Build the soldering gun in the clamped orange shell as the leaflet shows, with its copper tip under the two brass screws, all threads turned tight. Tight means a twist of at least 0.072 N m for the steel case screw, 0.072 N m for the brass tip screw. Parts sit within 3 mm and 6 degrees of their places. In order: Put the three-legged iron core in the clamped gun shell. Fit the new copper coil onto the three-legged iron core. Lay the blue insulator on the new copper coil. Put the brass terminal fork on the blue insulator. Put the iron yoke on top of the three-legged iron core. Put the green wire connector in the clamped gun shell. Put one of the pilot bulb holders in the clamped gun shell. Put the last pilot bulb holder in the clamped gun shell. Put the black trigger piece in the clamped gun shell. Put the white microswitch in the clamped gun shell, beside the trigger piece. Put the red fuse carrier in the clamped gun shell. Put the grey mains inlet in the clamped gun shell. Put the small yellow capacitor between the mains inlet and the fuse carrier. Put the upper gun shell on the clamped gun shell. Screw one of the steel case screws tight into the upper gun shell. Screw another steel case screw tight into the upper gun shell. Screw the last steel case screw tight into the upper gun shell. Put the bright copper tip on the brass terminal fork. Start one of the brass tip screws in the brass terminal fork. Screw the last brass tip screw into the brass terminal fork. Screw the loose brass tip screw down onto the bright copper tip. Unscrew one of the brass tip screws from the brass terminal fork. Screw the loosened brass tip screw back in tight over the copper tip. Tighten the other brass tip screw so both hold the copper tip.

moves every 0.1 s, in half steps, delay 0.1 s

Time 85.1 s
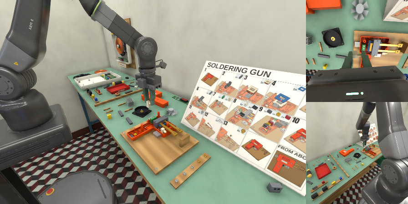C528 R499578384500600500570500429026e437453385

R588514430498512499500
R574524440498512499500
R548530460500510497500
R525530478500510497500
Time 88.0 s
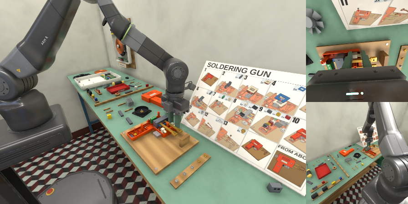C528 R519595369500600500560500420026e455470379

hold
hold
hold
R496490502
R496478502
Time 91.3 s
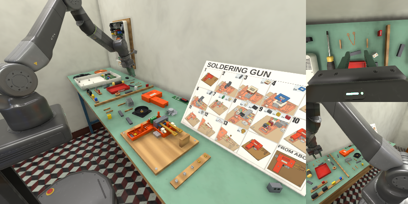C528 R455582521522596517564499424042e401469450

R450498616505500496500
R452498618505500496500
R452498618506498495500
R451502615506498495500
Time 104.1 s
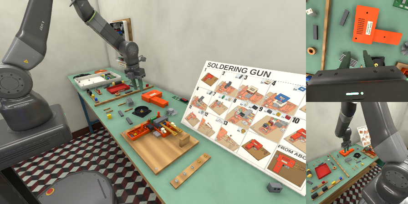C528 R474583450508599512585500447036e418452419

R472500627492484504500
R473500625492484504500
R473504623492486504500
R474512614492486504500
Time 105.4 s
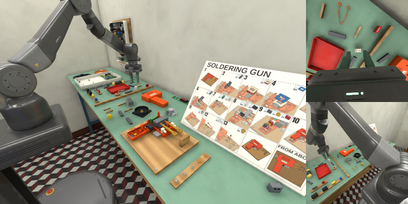C528 R463590497500600500595500469036e414472446

R502502494500502500500
R502506490500504500500
R501512491
R502518494
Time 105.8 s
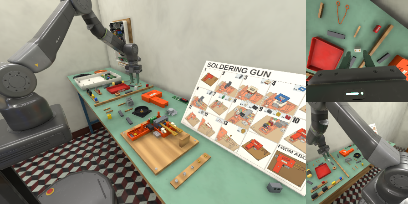C528 R464592496500600500595500467036e415472446

R501528496
R500536497
R498530499
R498518499
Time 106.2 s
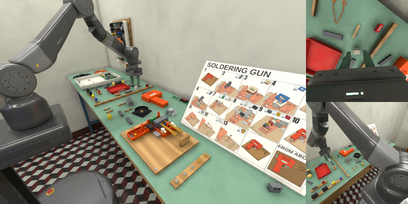C528 R464598495500600500595500467036e416476448

R500510497
R500506497
R501502498
hold
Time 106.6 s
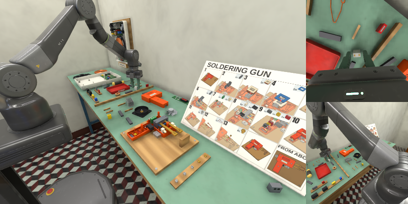C528 R464601495500600500595500467036e417477449

R498498499500502500464
hold
hold
hold
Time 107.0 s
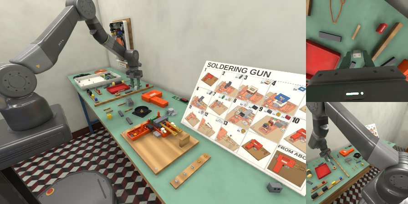C528 R464601496500600500594500467036e417477449

hold
hold
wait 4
R501498496
R502498494
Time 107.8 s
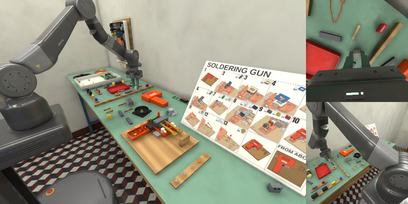C528 R464601495500600500594500467021e417477449

hold
hold
hold
R498490499
R498480499
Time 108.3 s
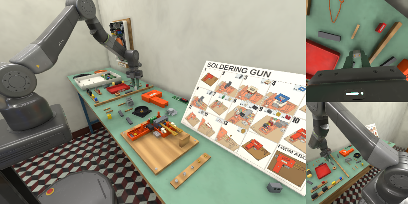C528 R464600495500600500594500467021e417477448

R500466497
R500456497
R500444497
R499438494500502500500
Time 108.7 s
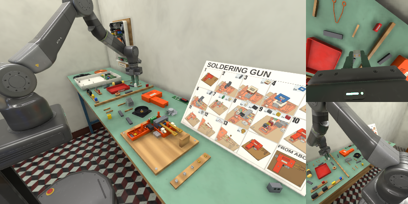C528 R464591495500600500594500467021e415472445

R503442478500514500500
R508450454500530500500
R515464420500544500500
R520476392500552500500
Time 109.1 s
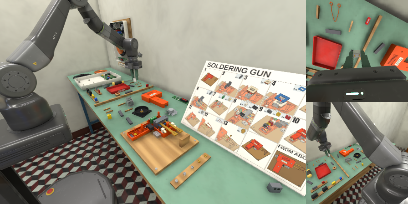C528 R466581486500600500586500449021e414463437

R524488375500556500500
R523494372500556500500
R522498374500556500500
R522500374498556499500
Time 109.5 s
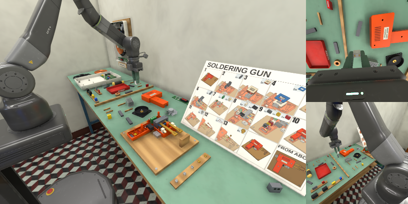C528 R472580460500600501558501418021e417455423

R522500374498556499500
R522498374499556502500
R523498377500556500500
R523498377498556499500
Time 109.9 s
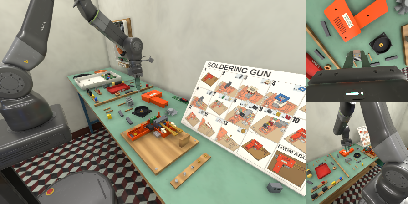C528 R477580433500600500520501402021e422450411

R523498377498554499500
R522498374500554500500
R522500374500556500500
R521500376497556500500
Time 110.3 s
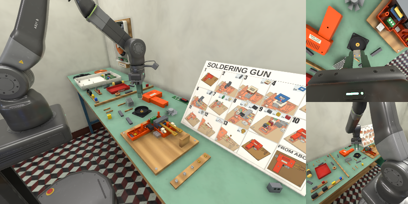C528 R483580407500600501479501402021e426448398

R521500376497556500500
R522504378498556499500
R520516387498556499500
R518530405498554499500
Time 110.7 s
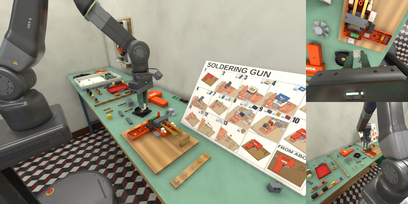C528 R488581381500600500441500419021e432449385

R511536439500548500500
R505534469500538500500
R500522490498522499500
hold
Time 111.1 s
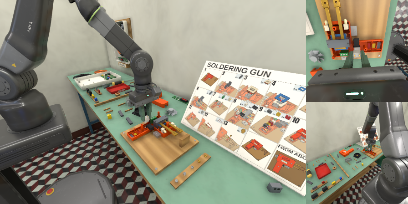C528 R490588372500600500421500439021e438453381

hold
hold
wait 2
R496498502
hold
